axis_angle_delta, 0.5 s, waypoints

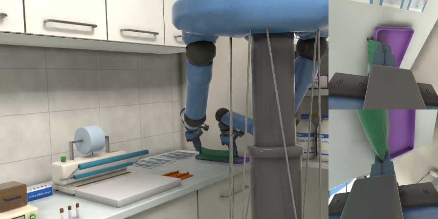R 556 -2 62, 32 -29 -90, 66 -61 43, 5. L 712 164 64, 32 -29 -90, 66 -62 43, 5. Base. Camera -1376 399 418, 100 -2 -6, -3 -100 -4

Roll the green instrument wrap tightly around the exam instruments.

right position: 3.5 -3.2 -2.3; rotation: -0.68 -0.73 0.02 15.2; gripper: 0.3
left position: 3.3 -3.1 -2.4; rotation: -0.67 -0.74 -0.01 15.5; gripper: 0.3
base: 0.0 0.0 0.0
